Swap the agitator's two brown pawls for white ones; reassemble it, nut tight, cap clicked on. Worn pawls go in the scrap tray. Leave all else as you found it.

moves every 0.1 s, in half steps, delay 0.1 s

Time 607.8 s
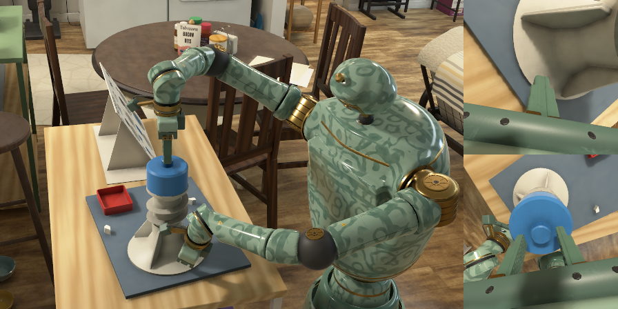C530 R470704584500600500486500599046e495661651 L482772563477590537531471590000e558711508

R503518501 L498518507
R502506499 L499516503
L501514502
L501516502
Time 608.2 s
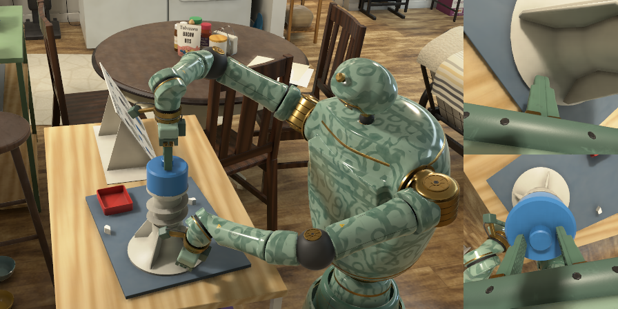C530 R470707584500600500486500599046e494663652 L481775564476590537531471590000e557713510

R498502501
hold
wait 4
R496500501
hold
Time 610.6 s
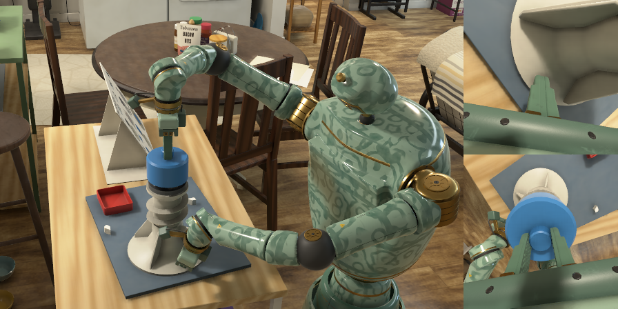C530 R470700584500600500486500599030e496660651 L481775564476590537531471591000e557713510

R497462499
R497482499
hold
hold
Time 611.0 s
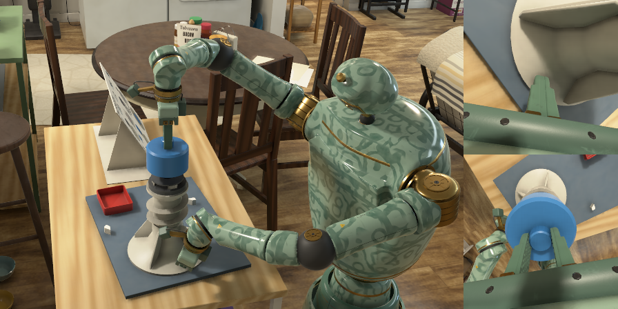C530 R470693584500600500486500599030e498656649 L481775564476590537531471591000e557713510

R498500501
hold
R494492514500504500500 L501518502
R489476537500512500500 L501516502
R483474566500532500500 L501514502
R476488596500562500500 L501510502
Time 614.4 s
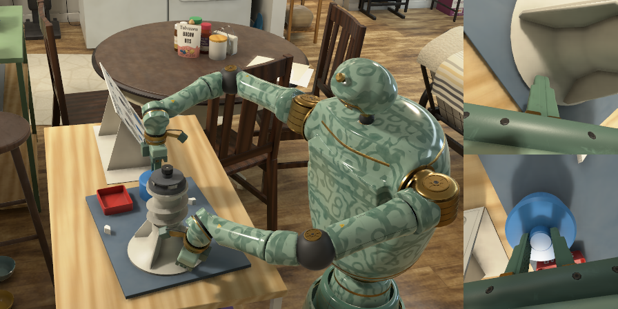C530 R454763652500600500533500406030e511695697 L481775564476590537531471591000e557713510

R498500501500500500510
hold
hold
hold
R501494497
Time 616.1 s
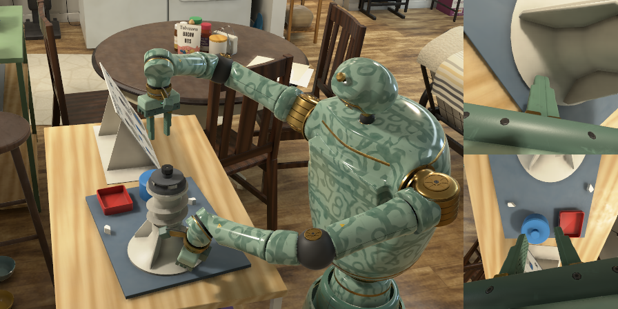C530 R460710624500600501414500449040e500679680 L481775564476590537531471591000e557713510

R525478383500602500500e465484410
R525486383498598501500e473486410
R523490394498588501500e480488416
R518498412498574501500e485498427
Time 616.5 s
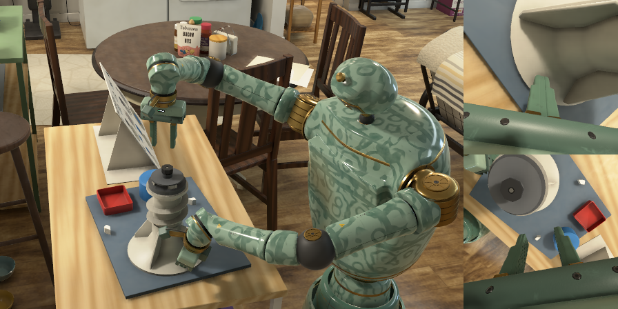C530 R466704598500600501403499522040e492675661 L481775564476590537531471591000e557713511

R511514442498544501500
R505526471497518499500
R501518491
R499506498500500500500
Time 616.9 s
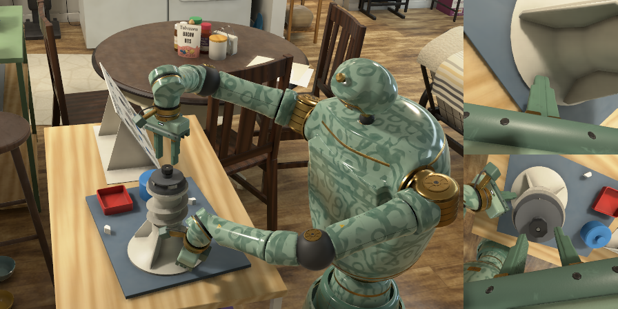C530 R470706584500600501417500556040e490676650 L481775564476590537531471591000e557713510

hold
hold
R498506501498518501500
R500514500498534501500
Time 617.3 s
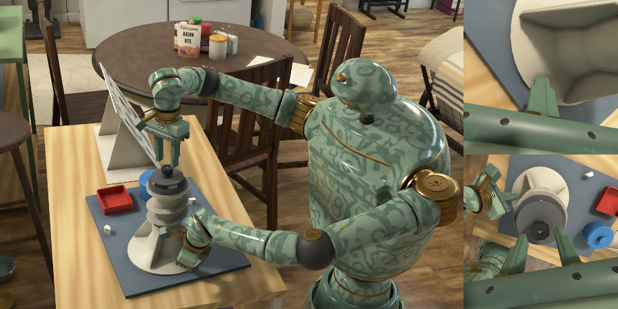C530 R470707584500600501417500556040e489677649 L481775564476590537531471591000e557713510

R500528500500524500500
R500536500
R500526500
hold
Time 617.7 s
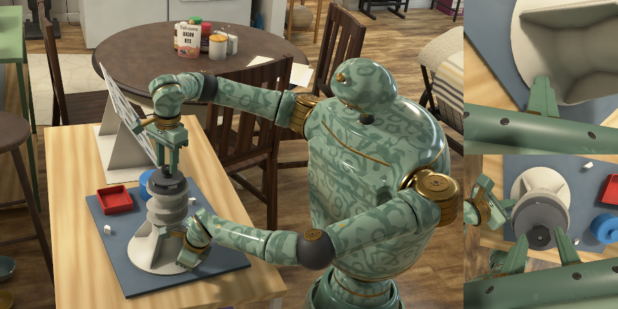C530 R470713584500600500428500569040e488682650 L481775564476590537531471591000e557713510

hold
hold
R500500500500500500479
hold
hold
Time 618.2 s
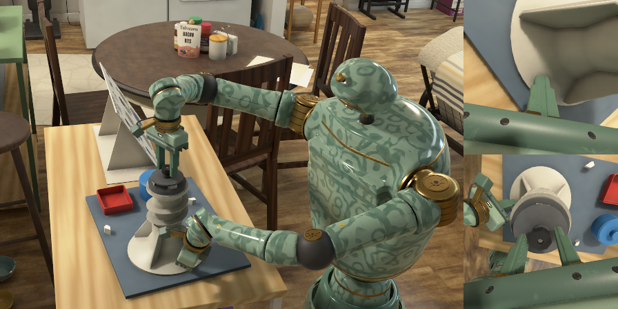C530 R470714583500600500427500569035e488682650 L481775564476590537531471591000e557713510

hold
R498500501500484500500
R498500501500454500500
R498500501500424500500
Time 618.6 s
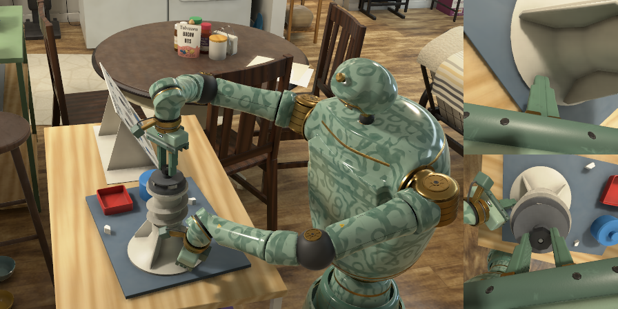C530 R470714583500600500424500565029e488682650 L481775564476590537531471591000e557713510

R498500501500400500500
R498500501500390500500
R500500500500388500500
R500500500500386500500
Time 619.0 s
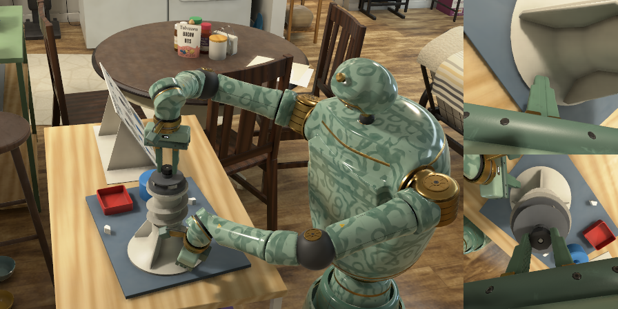C530 R470714583500600500400500500029e489679651 L481775564476590537531471591000e557713510

R500500500500386500500
R500500500500386500500
R500500500500386500500
R500500500500386500500
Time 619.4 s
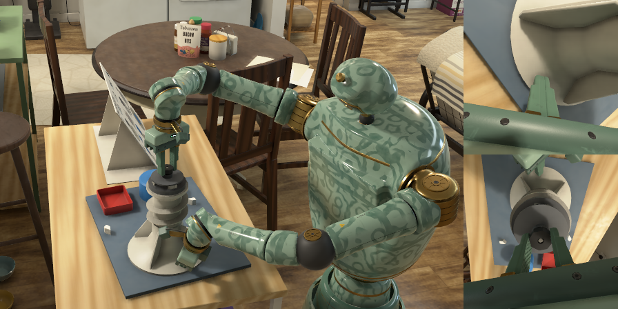C530 R470714584500600500436500423029e490675652 L481775564476590537531471591000e557713510

R500500500500388500500
R500500500500388500500
R500500500500386500500
R500500500500386500500
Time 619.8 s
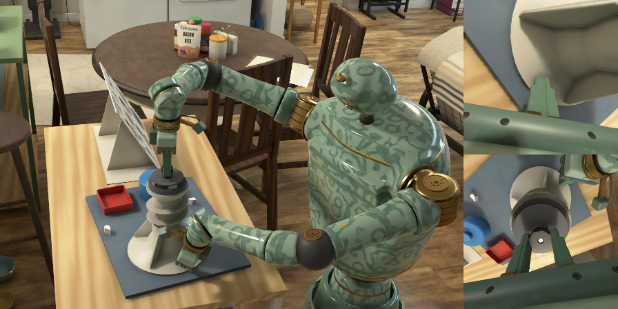C530 R470713583500600500517500401029e491672652 L481775564476590537531471591000e557713510

R500500500500386500500
R500500500500386500500
R500500500500386500500
R500500500500386500500
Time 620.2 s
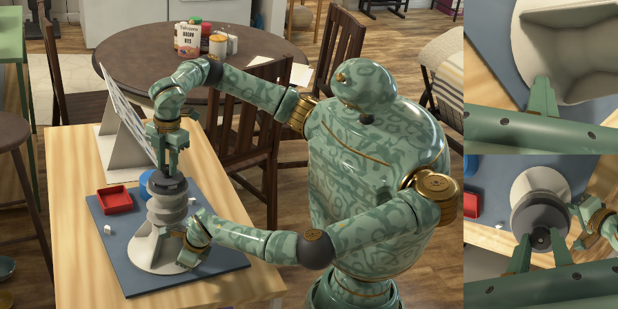C530 R470713583500600500587500450029e492669652 L481775564476590537531471591000e557713510

R500500500500386500500
R500500500500386500500
R500500500500386500500
R500500500500386500500
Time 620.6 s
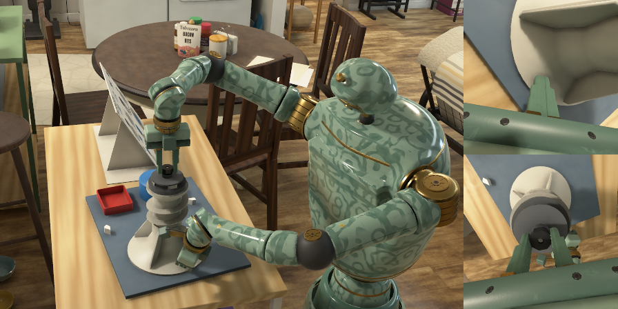C530 R470713583500600500594500534029e493667652 L481775564476590537531471591000e557713510

R500500500500386500500
R500500500500386500500
R500500500500386500500
R499500498500386500500
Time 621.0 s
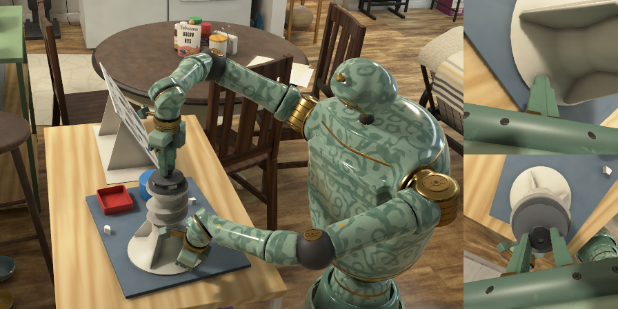C530 R470713584500600501534499594029e494665652 L481775564476590537531471591000e557713510

R499500498500386500500
R499500498500412500500
R499500498500460500500
hold
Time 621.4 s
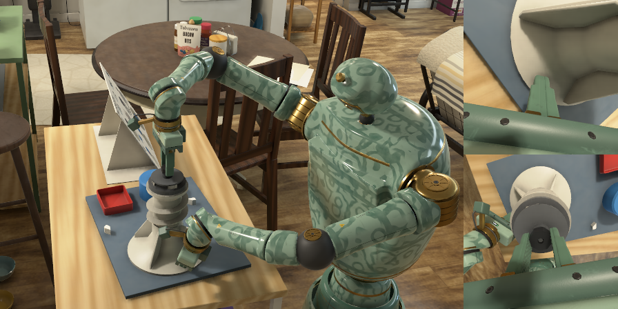C530 R470713584500600501456499590029e494663652 L481775564476590537531471591000e557713510

hold
R499500498500504500510
R499500498500516500508
R499500498500554500500
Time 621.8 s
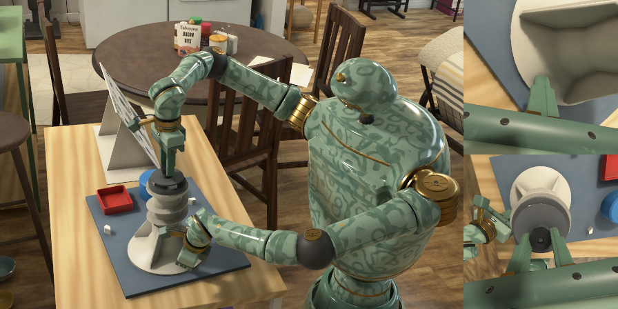C530 R470713584500600501453499588037e494663652 L481775564476590537531471591000e557713510

R500500500500592500500
R499500503500608500500
R498500501500612500500
R498500501500612500500
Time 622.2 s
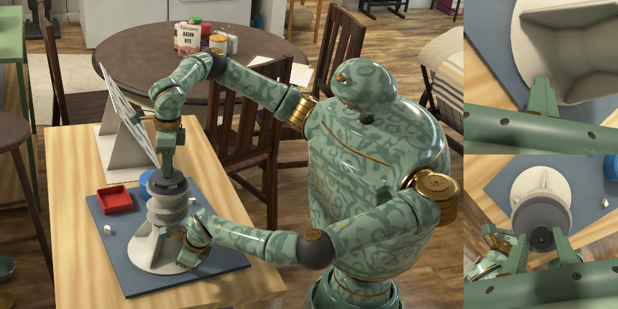C530 R470713583500600501511499599037e494664652 L481775564476590537531471591000e557713510

R500500500500610500500
R500500500500610500500
R501500502500610500500
R498500501501610502500
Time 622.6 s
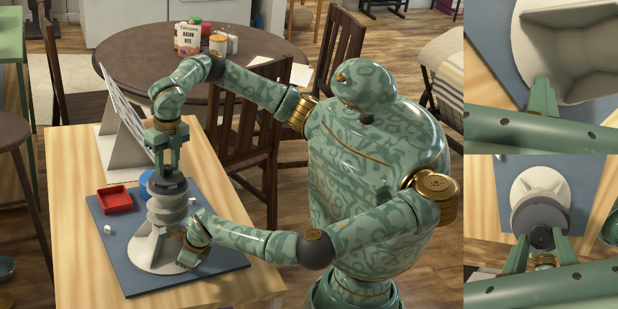C530 R470713583501600501582499557037e493666652 L481775564476590537531471591000e557713510

R498502501501610502500
R500500500500610500500
R500500500500610500500
R500500500500610500500
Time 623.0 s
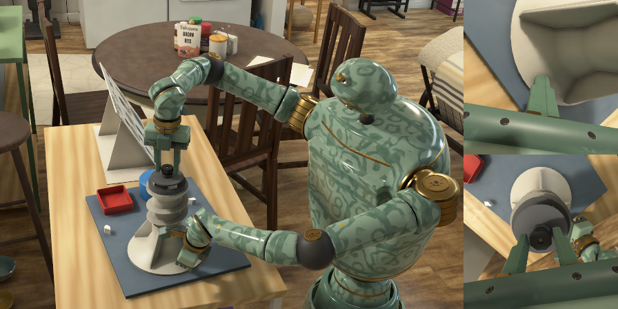C530 R470713583500600501597500476037e492668652 L481775564476590537531471591000e557713510

R500500500500610500500
R498500501500610500500
R498500501500610500500
R498500501501610502500
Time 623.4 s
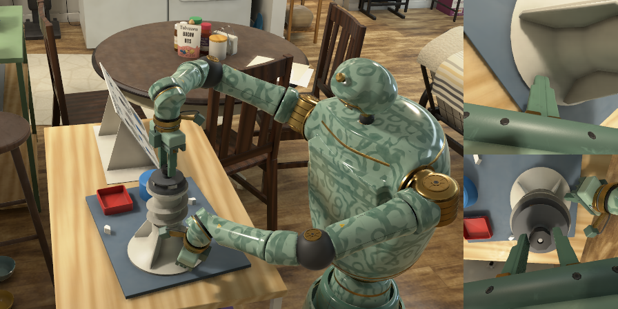C530 R470713583500600500546500411037e491671652 L481775564476590537531471591000e557713510

R501502502500610500500
R501500502500610500500
R500500500500610500500
R500500500500610500500
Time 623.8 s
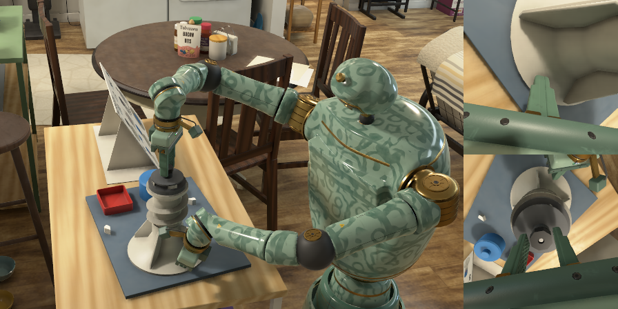C530 R470713584500600500464500407037e491674652 L481775564476590537531471591000e557713510

R498500501500602500500
R498500501500564500500
R500502500500522500500
hold
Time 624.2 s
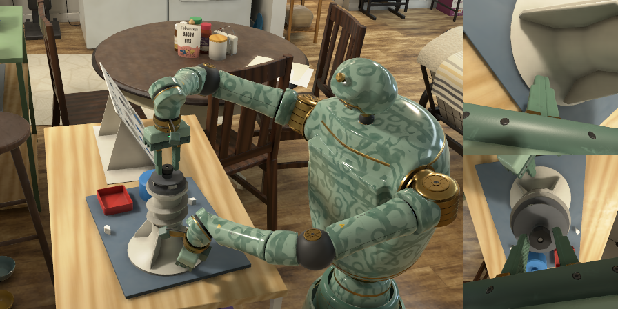C530 R470713584500600500413500451037e490676652 L481775564476590537531471591000e557713510

hold
hold
hold
R500500500500500500489
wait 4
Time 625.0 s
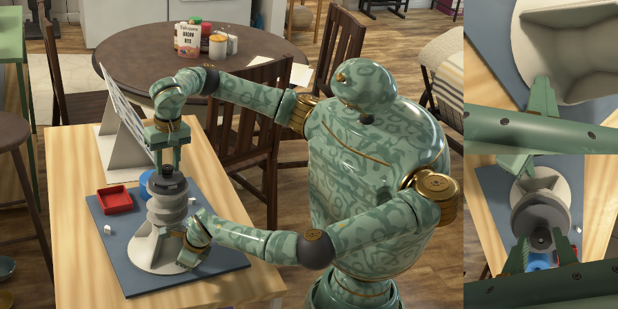C530 R470713584500600500412500453037e490676652 L481775564476590537531471591000e557713510

hold
R500500500500482500500
R500500500500452500500
R500500500500422500500
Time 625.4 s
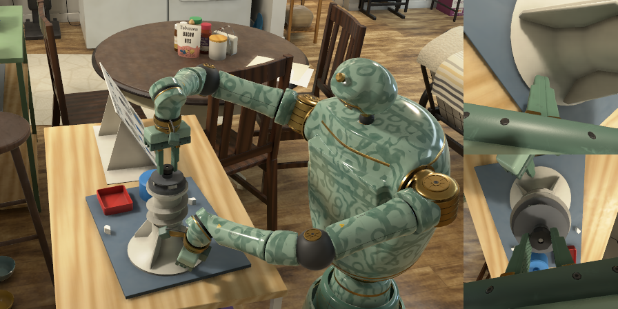C530 R470713584500600500415500448029e490676652 L481775564476590537531471591000e557713510

R500500500502400499500
R500500500502390499500
R500500500500386500500
R500500500500386500500
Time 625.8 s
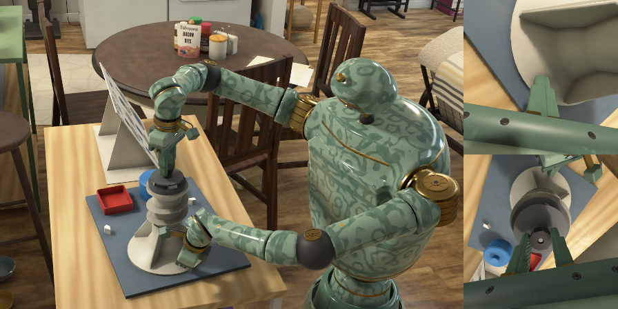C530 R470713584500600500470500405029e491673652 L481775564476590537531471591000e557713510

R500500500500384500500
R500500500502384499500
R500500500502386499500
R500500500500386500500
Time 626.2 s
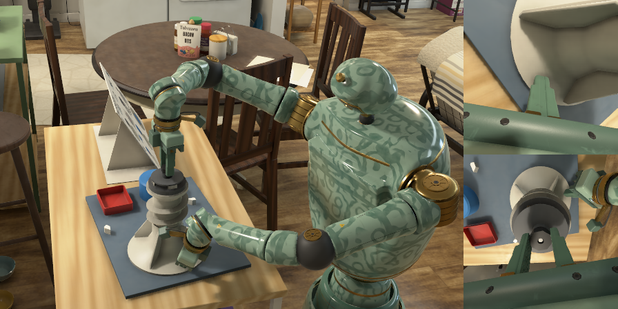C530 R470713584500600500555500416029e492670652 L481775564476590537531471591000e557713510

R500500500500384500500
R500500500500384500500
R500500500500384500500
R500500500500386500500
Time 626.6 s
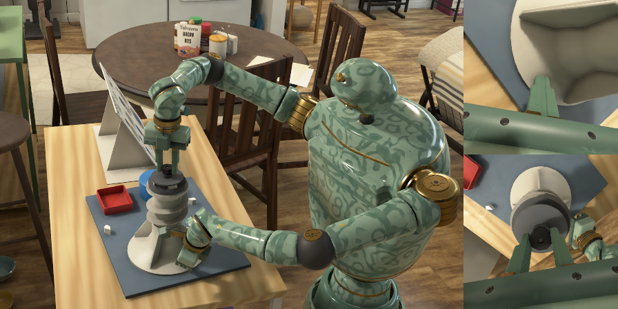C530 R470713584500600500599500489029e493668652 L481775564476590537531471591000e557713510

R500500500500386500500
R500500500500384500500
R500500500500384500500
R500500500500386500500
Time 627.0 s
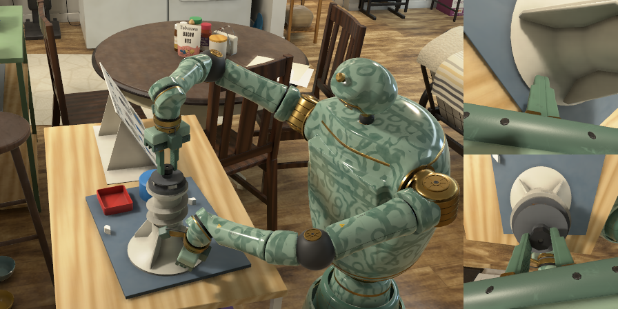C530 R470713584500600500571500570029e493666652 L481775564476590537531471591000e557713510

R500500500500386500500
R500500500500384500500
R500500500500384500500
R500500500500412500500
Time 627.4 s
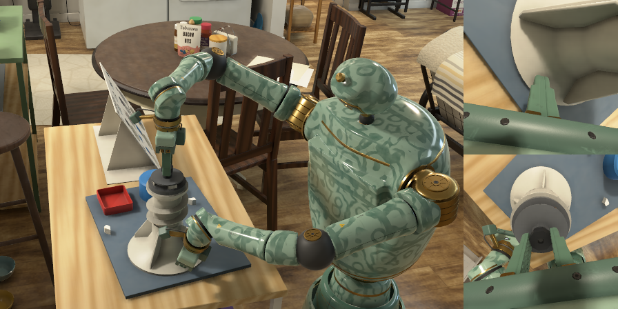C530 R470713584500600500491500600029e494664652 L481775564476590537531471591000e557713510

R500500500500460500500
R500500500500490500500
hold
hold
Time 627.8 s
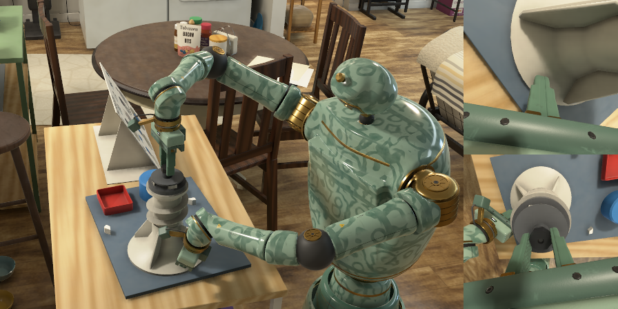C530 R470713584500600500452500588029e495663652 L481775564476590537531471591000e557713510

R500500500500506500510
R500500500500516500508
R500500500500554500500
R500500500500592500500
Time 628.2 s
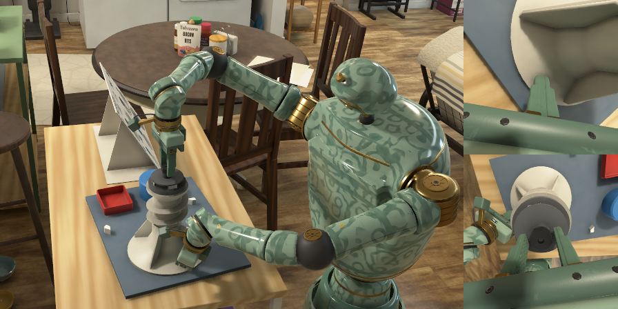C530 R470713584500600500457500590038e494663652 L481775564476590537531471591000e557713510

R498500501500606500500
R498500501500610500500
R498500501500610500500
R500500500500610500500
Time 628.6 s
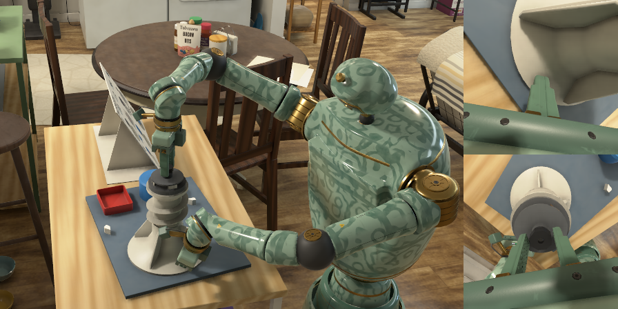C530 R470713584500600500532500595037e494665652 L481775564476590537531471591000e557713510

R500500500500610500500
R500500500500610500500
R498500501500610500500
R498502501500610500500
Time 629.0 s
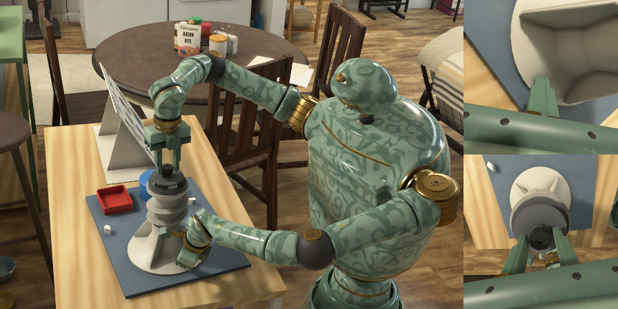C530 R470713584500600501592500539037e493666652 L481775564476590537531471591000e557713510

R500500500500610500500
R500500500500610500500
R500500500500610500500
R498500501500610500500
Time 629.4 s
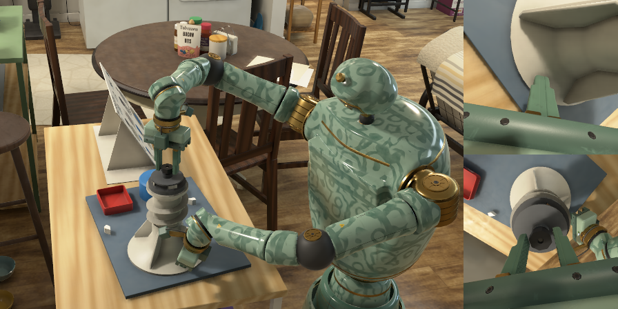C530 R470713584500600500590500456037e492669652 L481775564476590537531471591000e557713510

R498500501500612500500
R500500500500612500500
R500500500501610502500
R500500500500610500500
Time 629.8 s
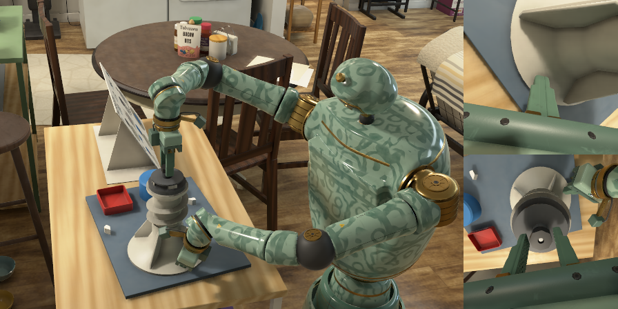C530 R470713584500600500526500404037e491671652 L481775564476590537531471591000e557713510

R498500501500610500500
R498502501500610500500
R500500500500610500500
R500500500500602500500
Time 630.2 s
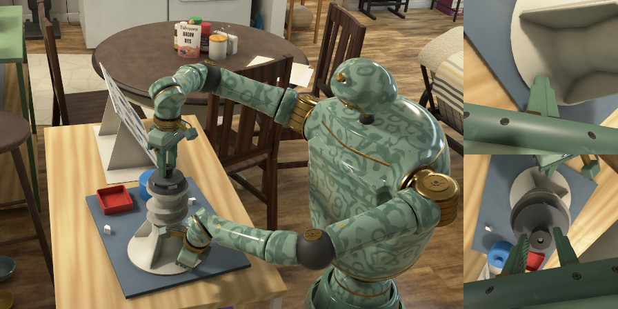C530 R470713584500600500445500416037e490674652 L481775564476590537531471591000e557713510

R500500500500564500500
hold
hold
R500500500499500498500
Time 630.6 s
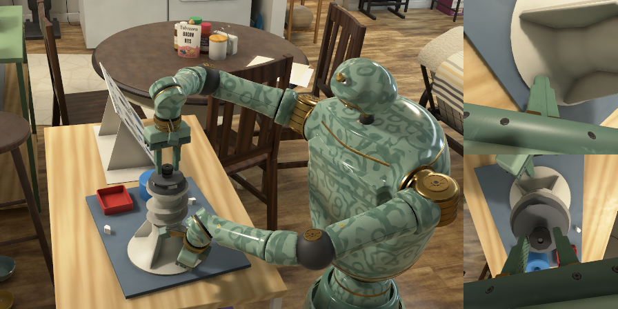C530 R470713583499600500412500453037e490676652 L481775564476590537531471591000e557713510

hold
R498500501500500500489
hold
hold
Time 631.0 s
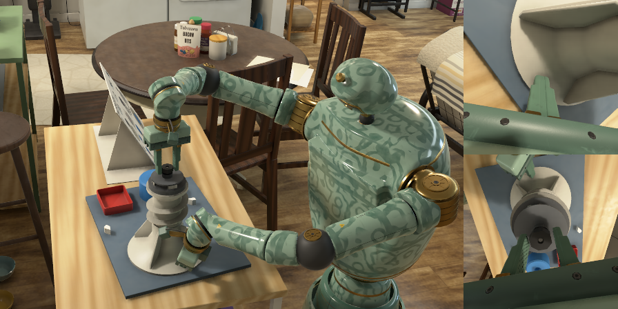C530 R470713584500600500412500453029e490676652 L481775564476590537531471591000e557713510

hold
R498500501500494500500
R498500501500468500500
R500500500500436500500
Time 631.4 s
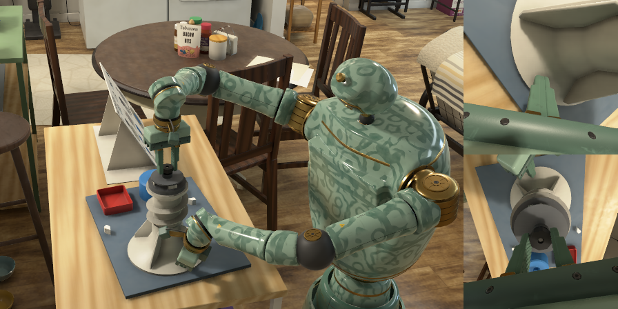C530 R470713584500600500414500448029e490676652 L481775564476590537531471591000e557713510

R500500500500410500500
R500500500500394500500
R500500500500386500500
R500500500500384500500
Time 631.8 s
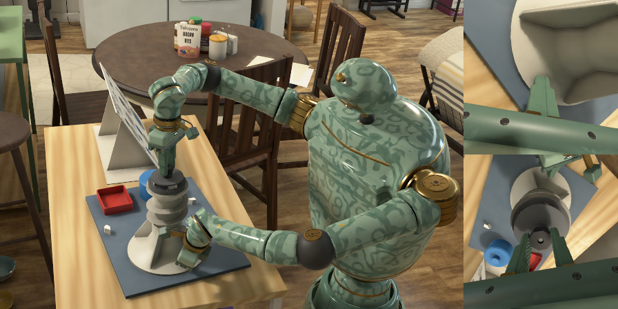C530 R470713584500600500469500405029e491674652 L481775564476590537531471591000e557713510

R500500500500384500500
R500500500500386500500
R500500500500386500500
R500500500500384500500
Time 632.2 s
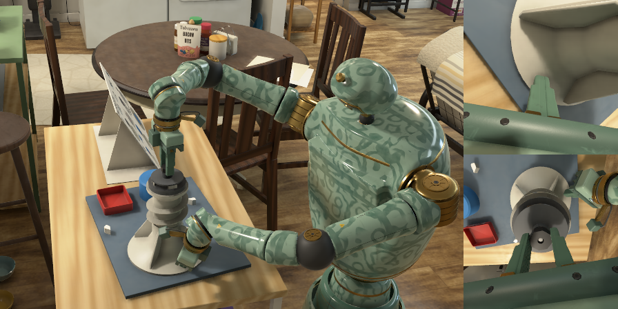C530 R470713584500600500554500416029e492670652 L481775564476590537531471591000e557713510

R500500500500384500500
R500500500500386500500
R500500500500386500500
R500500500500384500500
